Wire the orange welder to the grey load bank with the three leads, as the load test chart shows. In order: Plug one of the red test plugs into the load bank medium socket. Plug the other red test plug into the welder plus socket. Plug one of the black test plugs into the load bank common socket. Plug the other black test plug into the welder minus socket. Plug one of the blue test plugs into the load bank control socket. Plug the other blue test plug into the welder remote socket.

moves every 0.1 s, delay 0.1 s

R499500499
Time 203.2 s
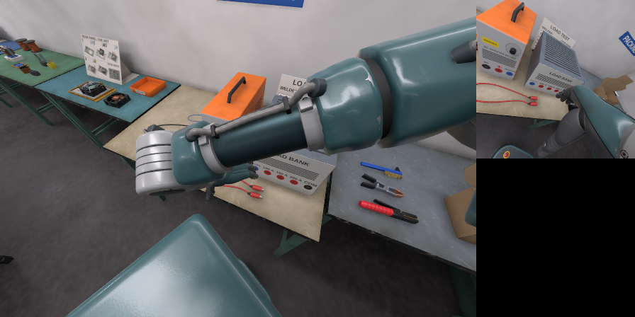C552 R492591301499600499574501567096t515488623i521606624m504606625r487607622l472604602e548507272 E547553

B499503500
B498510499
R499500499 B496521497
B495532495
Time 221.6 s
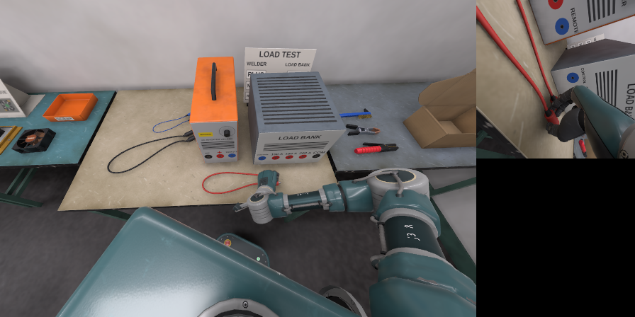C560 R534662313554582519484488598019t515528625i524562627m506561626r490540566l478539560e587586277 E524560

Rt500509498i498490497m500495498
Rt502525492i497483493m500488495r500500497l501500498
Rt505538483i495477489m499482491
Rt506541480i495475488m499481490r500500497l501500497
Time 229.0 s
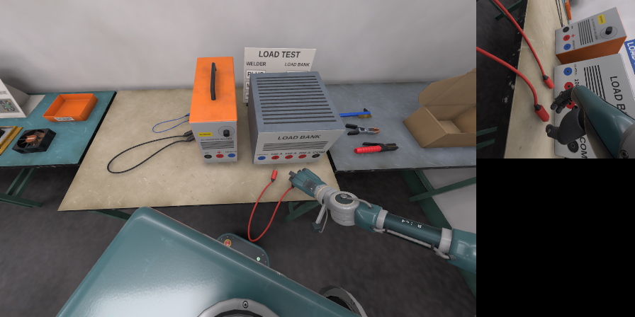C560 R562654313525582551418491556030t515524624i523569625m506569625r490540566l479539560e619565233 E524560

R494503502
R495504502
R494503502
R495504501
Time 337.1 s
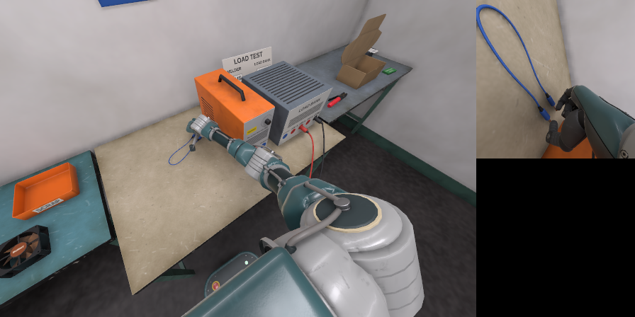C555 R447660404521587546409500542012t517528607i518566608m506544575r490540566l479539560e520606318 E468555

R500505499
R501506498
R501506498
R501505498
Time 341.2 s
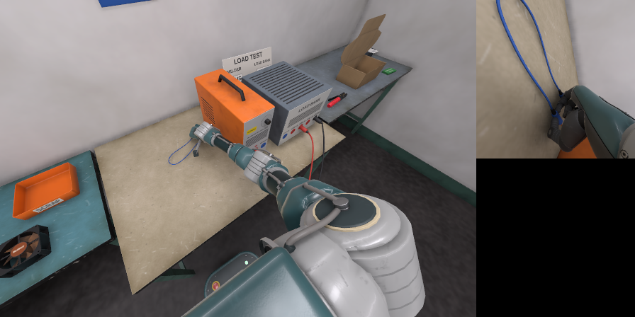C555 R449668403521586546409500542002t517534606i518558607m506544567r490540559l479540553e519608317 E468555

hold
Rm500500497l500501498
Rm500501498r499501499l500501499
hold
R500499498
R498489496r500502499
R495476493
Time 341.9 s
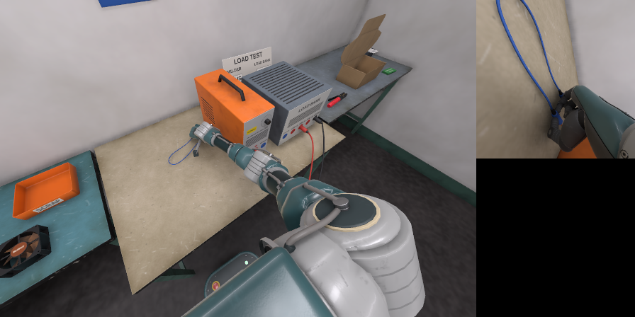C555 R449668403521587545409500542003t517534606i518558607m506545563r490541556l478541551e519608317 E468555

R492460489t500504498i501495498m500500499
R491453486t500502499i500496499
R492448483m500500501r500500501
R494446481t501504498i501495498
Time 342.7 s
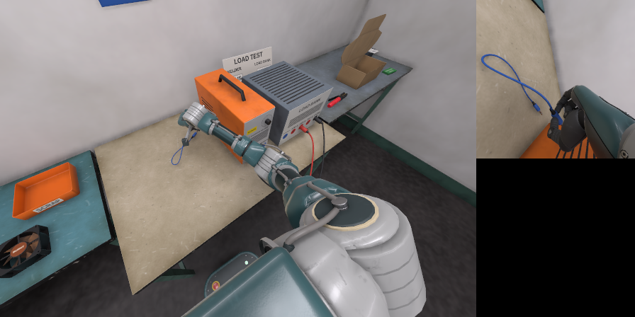C555 R445635392515587546407496537003t518534606i518558608m506545564r490543557l478541551e530607319 E468555

R510463478500483512500
R511467479500483513500
R512471480500483513500t501507497
R513471480500483513500
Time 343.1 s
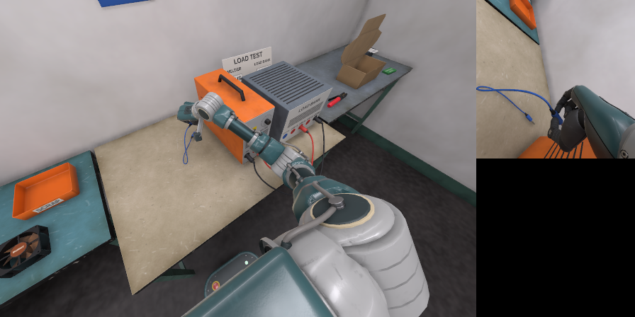C555 R448620383491588547403481517003t517534606i518558608m506545563r490543556l478541551e543606319 E468555

R515471478500483513500
R518471476500483513500
R520470474501483512500
R521469473501483513500
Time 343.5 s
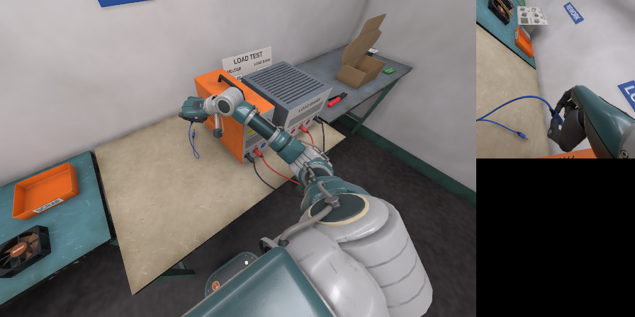C555 R453608375465584542407464495003t518534606i518558608m506545563r490543556l478541551e557604317 E468555

R524469470501483513500
R529470467502484513500
R532470465502484512500
R534471464502485511500
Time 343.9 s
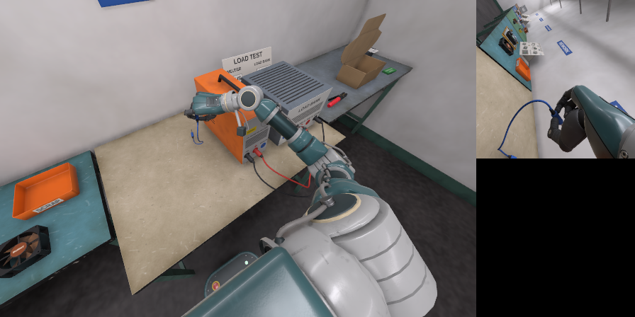C555 R462596363443575534418449474003t518534606i518558608m506545563r490543556l478541551e570602312 E468555

R534472464502486510500
R535474463503487510500
R537476463503487509500
R538477463503488508500
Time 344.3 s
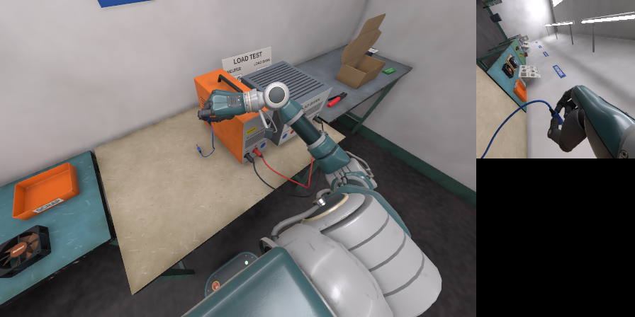C555 R475584348427564524432440457003t518534606i518558608m506545563r490543556l478541551e581602303 E468555

R539478463503489507500
R539479462503490507500
R540481463503491507500
R541482464503491506500
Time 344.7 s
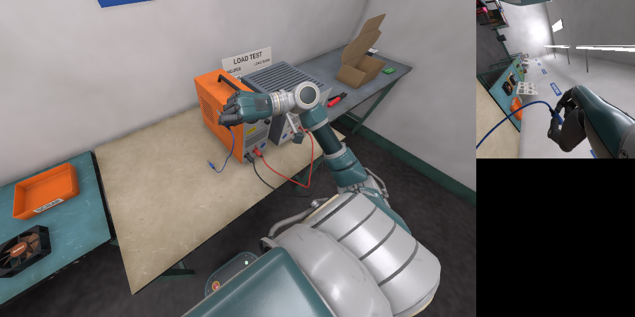C555 R491575333418555516446437445003t517534606i518558608m506545563r490543556l478541551e586606291 E468555

R543484465504491505500e505509473
R544487466505491504500e505507474
R547491468506492502500e504507474
R548496471507493500500e503506476
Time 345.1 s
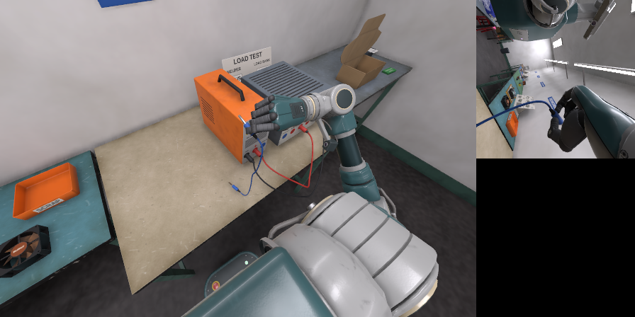C555 R507569319413549509458437435003t518534606i518558608m506545563r490543556l478541551e588611280 E468555

R547508481509496496500e505503478
R543520492510499491500
R533531506510503486500
R521537518509506484500e512491490
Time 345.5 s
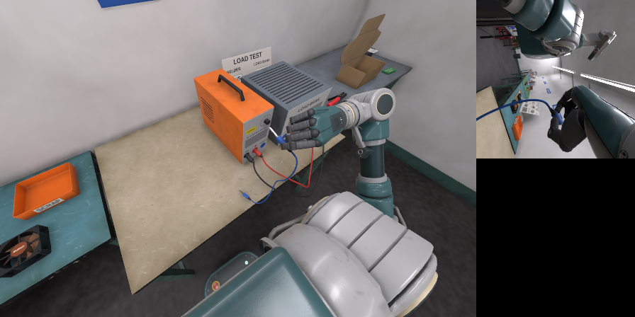C555 R526572311415552511458448426003t518534606i518558608m506545563r490543556l478541551e589612271 E468555

R510540526507507482500e518484491
R504540528505508482500t500507497i502492496e522478493
R500537528505509482500e522476496
R499535528504510481500e517480501
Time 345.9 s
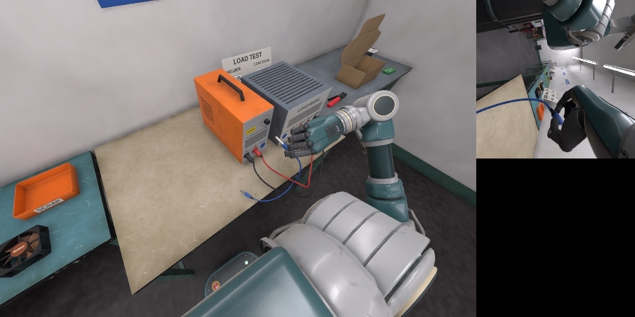C555 R532590322433570525440469426003t517534606i519558608m506545563r490543556l478541551e597605267 E468555

R499533527504510481500e511484506
R499532527504511482500e507488508
R500534530503510484500
R502537534502509486500
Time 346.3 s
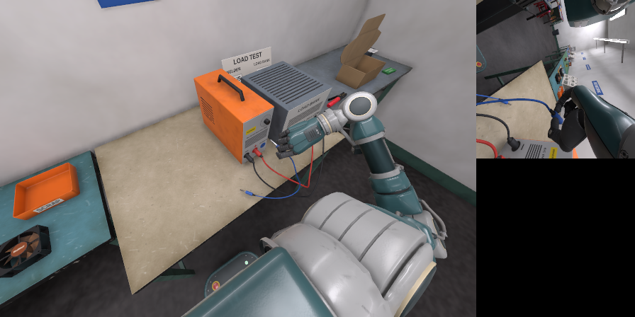C555 R533603332454581535427487433002t517534606i519557608m506545563r490543556l478541551e600600269 E468555

R506539538502506491500
R510539539501503496500
R515536540
R520532541
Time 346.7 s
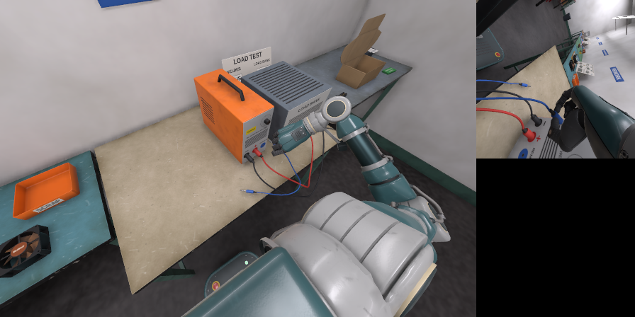C555 R536619346468586539421499439002t517534606i519557608m506545563r490543556l478541551e600598275 E468555

R527526541
R533519540
R538514538
R540511536e496484527
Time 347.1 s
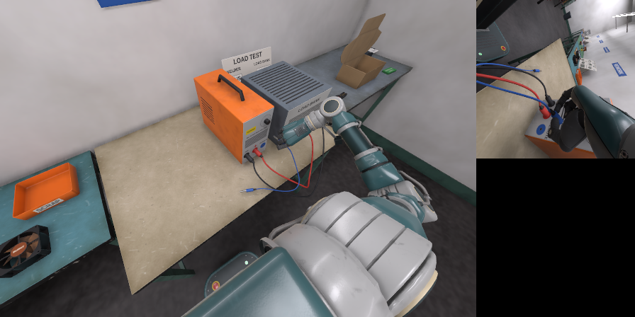C555 R547630363468586539421498439002t517534606i519557608m506545563r490543556l478541551e598596285 E468555

R538511532
R534512527
R528513521
R522511516
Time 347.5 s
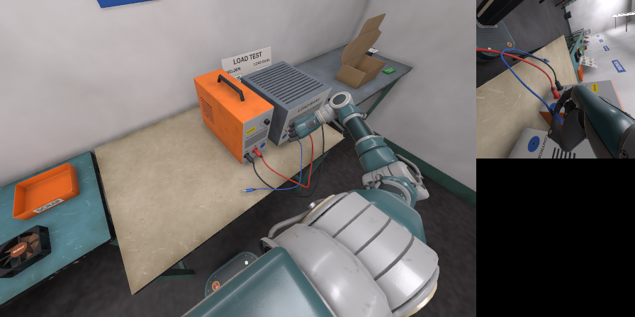C555 R562636376468586539421498439002t517534606i519557608m506545563r490543556l478541551e596591295 E468555

R514507509
R506502503t501504498i500495496
Rt501502499i499497497
R500499498m500500501r500500501
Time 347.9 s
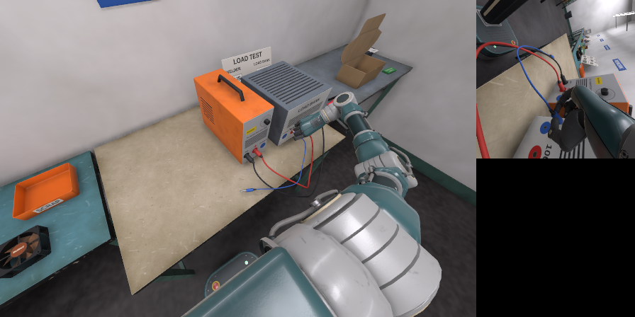C555 R568639381468586539421498439002t517534606i519557608m506545563r490543556l478541551e593589301 E468555

Ri501496498m500500502l500500501
hold
hold
hold
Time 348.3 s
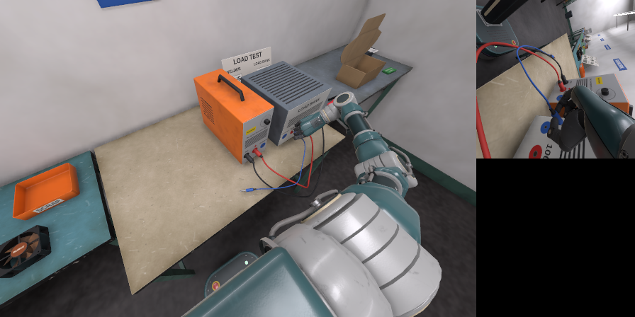C555 R568639382468586539421499439003t518534606i519558608m506545564r490543557l478541552e593589301 E468555

hold
R499498497
hold
hold
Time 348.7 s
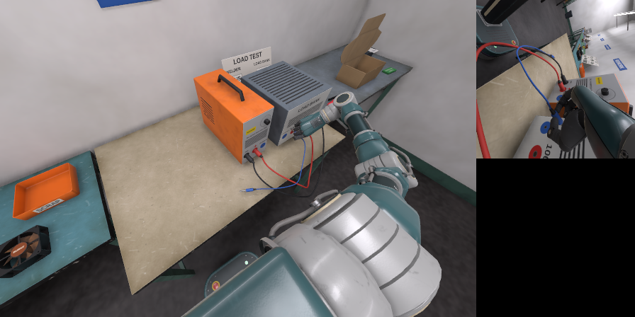C555 R568639381468586540421499439003t518533606i519558608m506545565r490543557l478541552e593589301 E468555

R499499498
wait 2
R498503498503500495500
R498507498506501490500
R498510498508501487500
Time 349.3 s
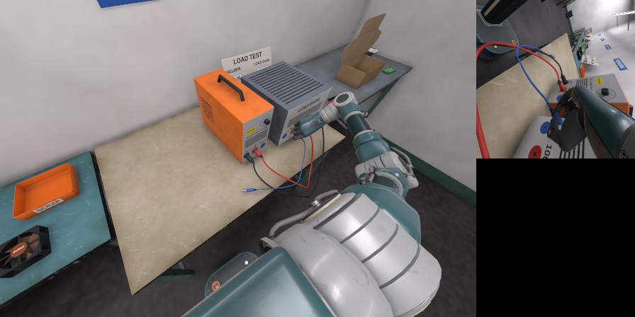C555 R568640381472587542421504439003t518533606i519558608m506545565r490543557l478541552e594589298 E468555

R498510499508500486500
R497510499508500486500
R497510499507500487500
R498511499507500487500
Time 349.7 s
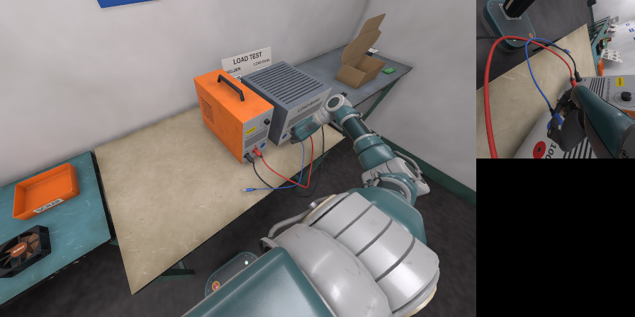C555 R568644382487586550423522441003t518533606i519558608m506545565r490543557l478541552e596590295 E468555

R498511499508500487500
R498511499508501487500e506497494
R498511498507501487500
R499511499507500487500
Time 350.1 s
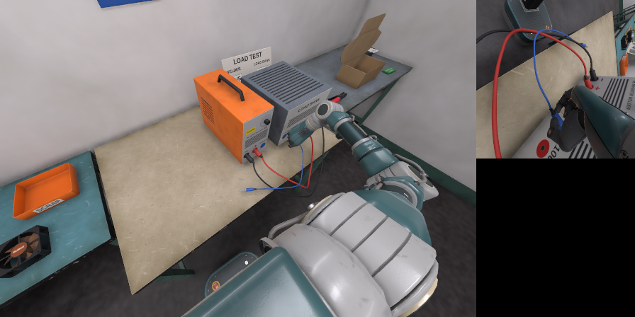C555 R568649382502581558428542444003t518533606i519558608m506545565r490543557l478541552e598589292 E468555

R498511499507500487500
R498511499508500487500
R498510499507500488500
R499506499505500492500
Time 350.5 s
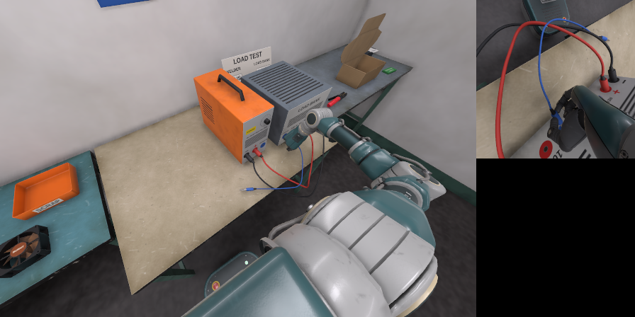C555 R568653383517573566437559450003t518533606i519558608m506545565r490543557l478541552e600588291 E468555

R499502499
hold
hold
hold
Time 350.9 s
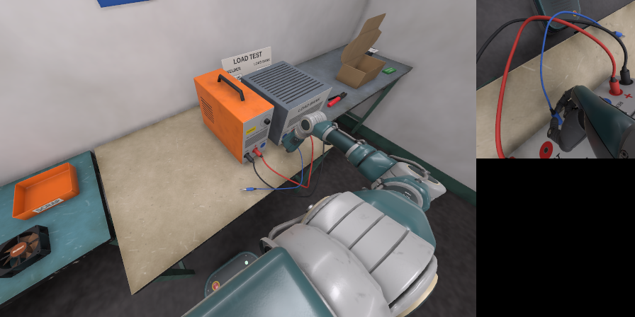C555 R568655383522569569442566452003t518533606i519558608m506545565r490543557l478541552e600588291 E468555

hold
R499499499500499500500
R498499500501498500500
R497498501
R497499501
R498499501
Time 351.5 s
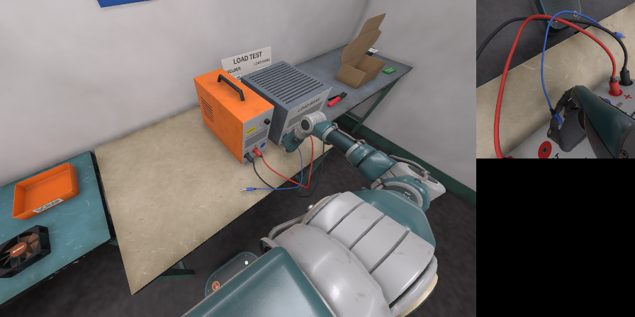C555 R567655384521569570442566452003t518533606i519558608m506545565r490543557l478541552e599588291 E468555

R498499501
R498499502
R497499502
hold
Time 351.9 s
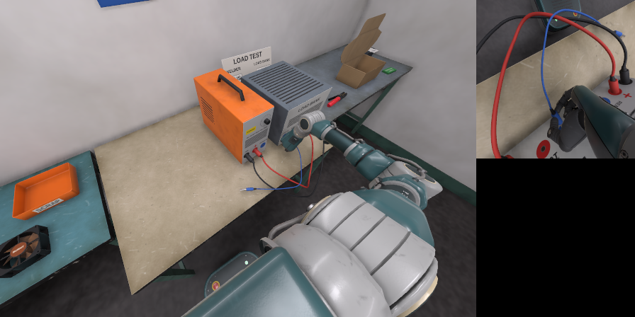C555 R566655385521569570442566452003t518533606i519558608m506545565r490543557l478541552e599589292 E468555

hold
hold
R499499499
R498499500
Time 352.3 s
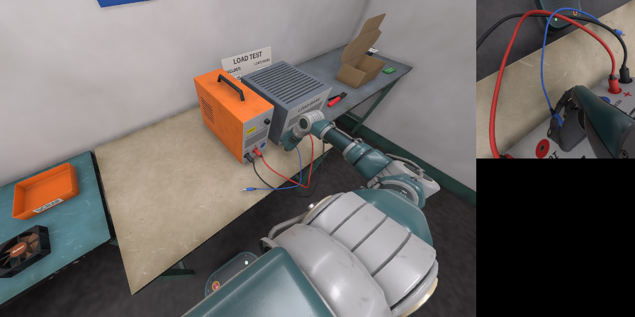C555 R566655385521569570442566452003t518533606i519558608m506545565r490543557l478541552e598589293 E468555

R497499502
R496499504
R496498504
R497499503
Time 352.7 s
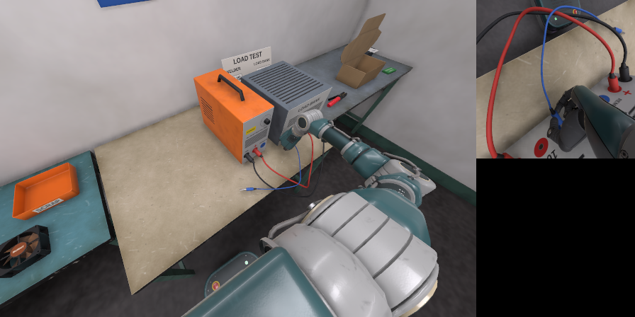C555 R565655387521569570442566452003t519533606i519558607m506545565r490543557l478541552e597589294 E468555

R497498503t498503499r500500501
Rt499504498i501495497m500500499r499500500
Ri501494497r500500499l501500499
Rt499505498
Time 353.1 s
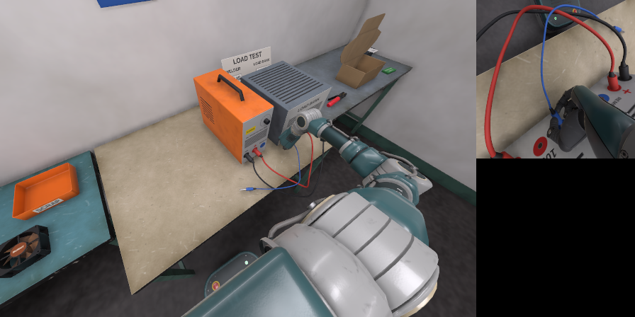C555 R564655388520569570442566452003t519533606i519558607m506545564r490543557l478541552e596590295 E468555

Rt499506497i501493496m500500499
Rt499507497
hold
R499499500t500503498i501496498
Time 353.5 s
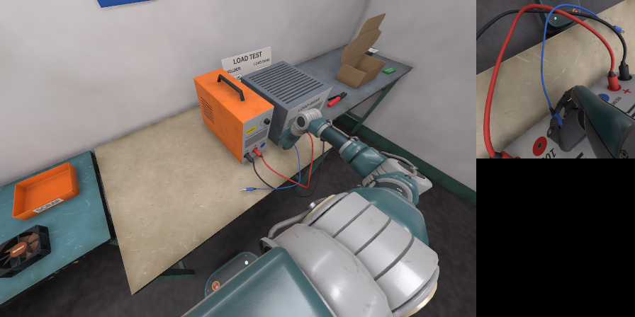C555 R564655388520569570442566452003t518533606i519558607m507545563r490543556l479541551e596590295 E468555

Rt501500500i501500500
Rt500499500i500501500
Rt500498500i500502500
Rt499497501i499502500
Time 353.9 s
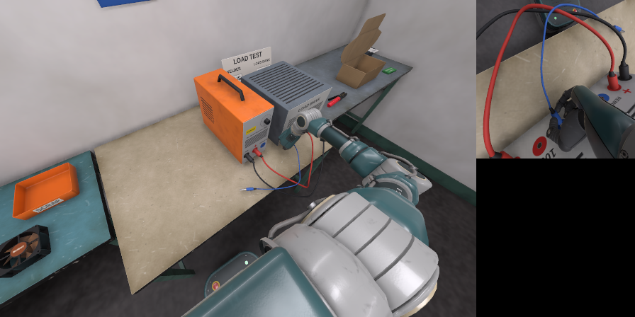C555 R564655388520569570442566452005t519532606i519559607m507545563r490543556l479541551e596590295 E468555

Rt499497501i499502500
Rt500498500
Rt500500499i500502500m500499505r500499502l500500503
R501500496502498502500i500502500m500500506r500498506l500499503
R503500493507494505500t499501500m500500506r500499505l501498506
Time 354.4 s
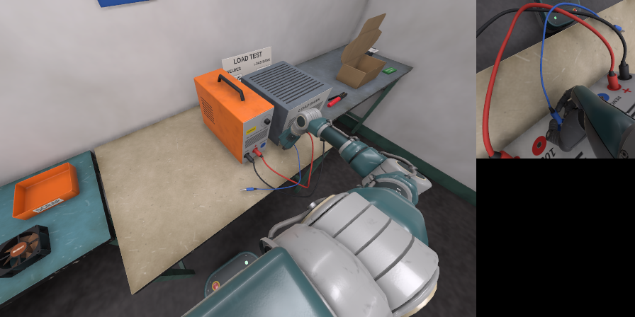C555 R564655388520569570442566452008t519530607i518561607m507544564r490542557l478541552e596590295 E468555

R505501490510492508500m500500506r500499503l500498504
R506501490512491509500m500499505r500500502l500500503
R506500493513490509500r500500502l500500502
R505501494513490509500r500500502
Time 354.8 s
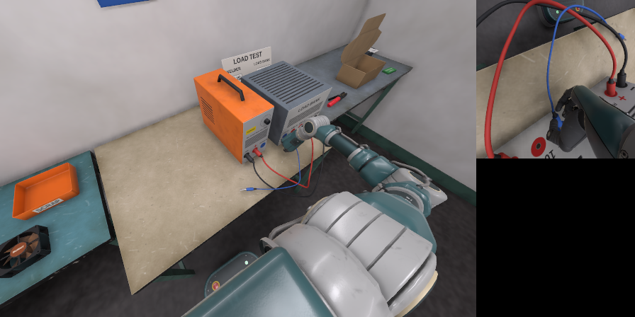C555 R565655386507561579441566454008t518530607i518563607m507544572r490541562l478539557e600591286 E468555

R504500495510492507500r500500502
Rr500500502l500500501
R501499499m500500501
Rr500499501
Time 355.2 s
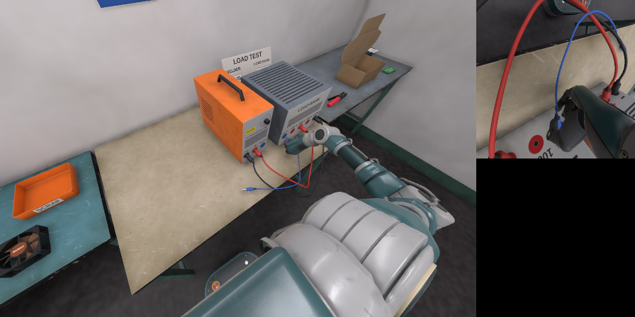C555 R567655385494550586439566457008t518531607i518563608m507543574r490541565l479539559e601595278 E468555

hold
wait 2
Rt500505500i500495500
hold
Ri500495500
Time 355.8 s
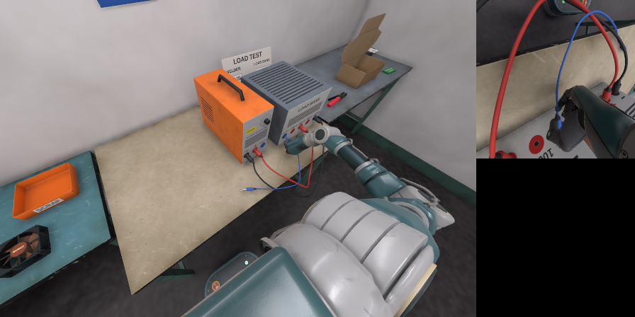C555 R567655385494550586439567457006t518532607i518562608m507543574r490540566l478539559e601595278 E468555

Rt500502500i501495500
Ri501495500
Rt500502500i501495500
Rt500498500i499500500
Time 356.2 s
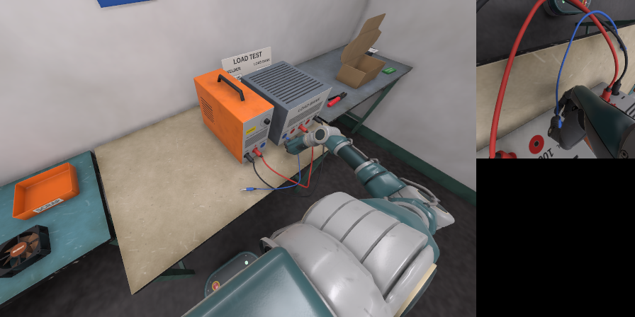C555 R567655385494550586439567457000t518536607i519556608m507543574r490540566l478539559e601595278 E468555

R499499499t501505496i501495496m500500498r500501499l501500499
Rt501511493i502489493m500500497r500500497l501500497
Rt502515490i503486490m500500497
R498499500t502516491i503485491m500500497r500500497
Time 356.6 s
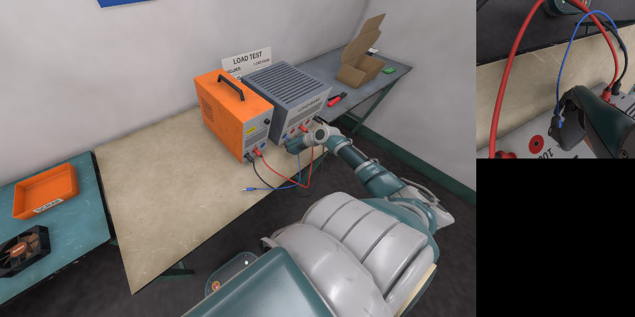C555 R567655385494550586439567457000t518537605i520553607m507543573r490540565l479539558e601595278 E468555

R497498502m500500497r500500497l500500498
R494497505501500500500t502517491i503485490m500500497l500500498
R491496509t503519489i504483488m500500497r500500497l500501498
R488495511t503519489i504483488m500500497r500500497l500501498
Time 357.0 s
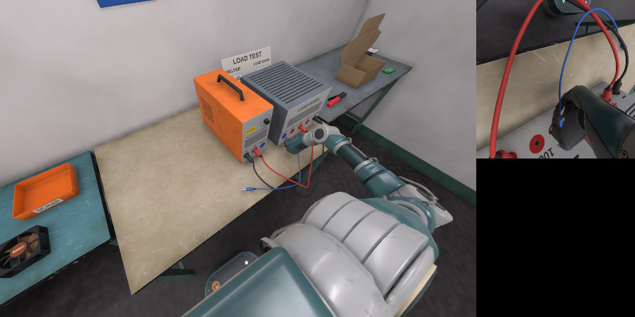C555 R566655386494550586439567457000t518540604i520549606m507543569r491540561l479540555e600595279 E468555

R488494511t503520488i504482487m500500497l500501498
R487494512i504482486m500500497r499501498l500501498
R486494514t503521487l500501498
R486493514m500501498
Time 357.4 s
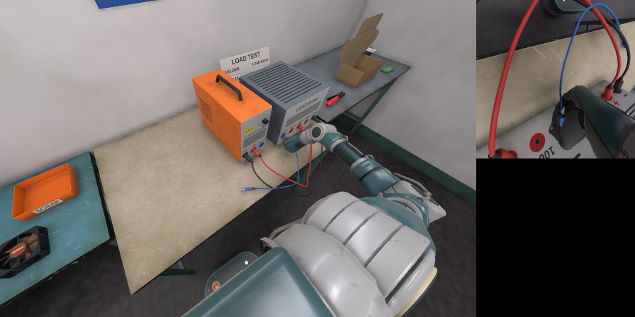C554 R564655388494551586439567456000t518540604i520549606m507544565r490540558l479541553e598595283 E468555

Rr500501499
R490494509m500501499
R494496503r500501499
R497497499r500501499
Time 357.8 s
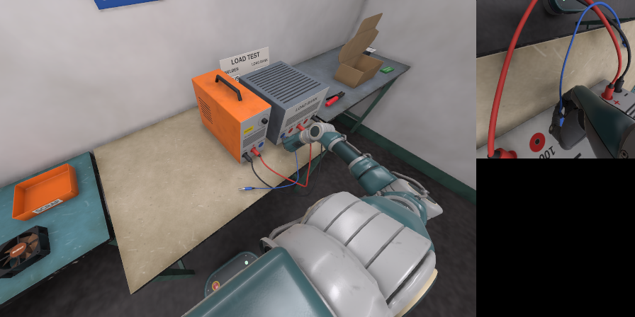C554 R563655389494551586440567456000t518540604i520549606m507545563r490541557l478542551e597595284 E468555

R497497497r500502499
R497497497
Ri504482484
Rt503522486
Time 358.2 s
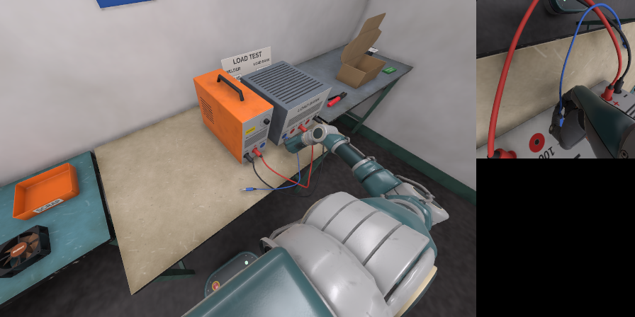C555 R566655387494550586439567457000t518540605i520549607m507545563r490543556l478542551e599595280 E468555

hold
hold
R499499499 B500500500
Ri505481483
hold
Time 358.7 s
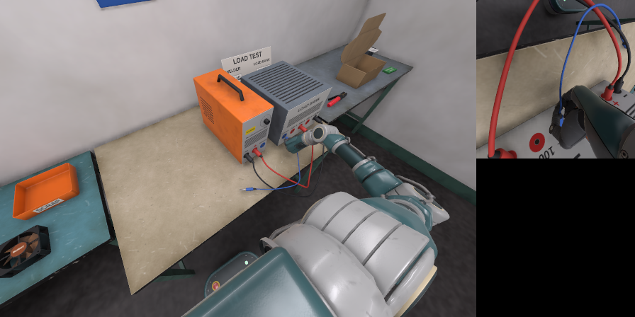C555 R566655387493550586439567457000t518540605i520549607m507545563r490543556l478542551e600595280 E468555

Rt504522485
R499499499 B500500500
hold
R499499499t504521485
Ri505482483
R499499499t504520485
Ri505483484
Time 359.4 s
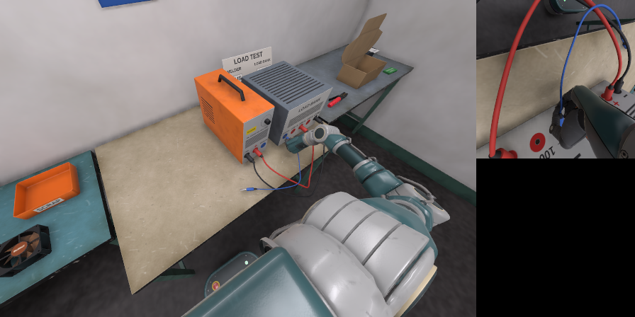C555 R567655387494550586439567457000t517540605i519549607m507545563r490543556l478542551e600595280 E468555

Rt503519485
Rt503518485i505484484
Ri505485484
Rt502511490i504492490m500500502r500499502l500500501
Rt501497498i501507498m500497504r500496504l501497503
Rt500484502i499520502m499499509r500498508l501498505
Rt499483503i498521503m499500506r500499505l500499504
Rt499486503i498514503m500501506r500500503l500500503
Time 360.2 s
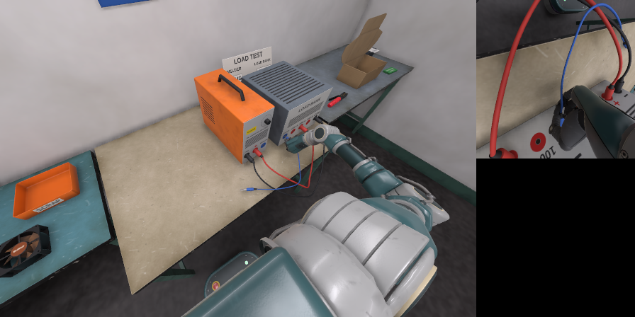C555 R567655387494550586439567457000t518537603i520557606m507543568r490540560l479539554e600595280 E468555

R500499498t499496501i499504501m500500504r500500502
R495492494499502502500i500499500m500500503l500500502
R489485490498504504500t500502500i500498500r500500502
R489483490496507508500r500500502l500500502
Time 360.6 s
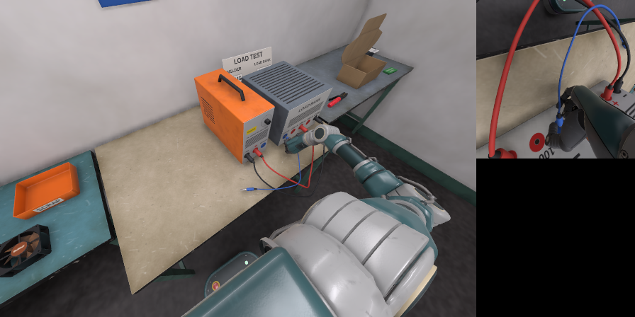C555 R567654386494550586438566457017t517524606i518570609m506543574r490540564l478539557e601595279 E468555

R494488492495509512500i500498500
R498492495494511514500t501501500
R499494496494512514500
R500494497493513514500t500501500
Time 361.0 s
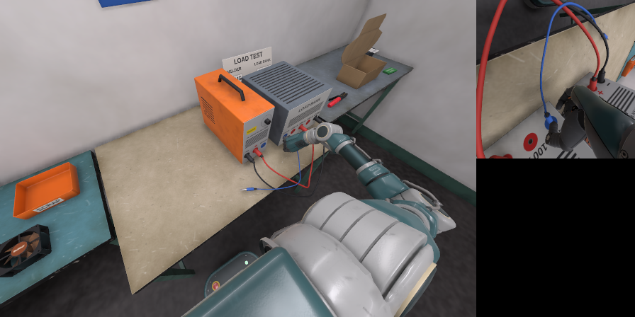C555 R564649383496555583425553462015t517526606i518568608m506544574r490540566l478539559e601596277 E468555

R500493497493513514500i500499499
R501494498493513514500t500501500
R501495498493513514500t500501500
R502495498493513513500
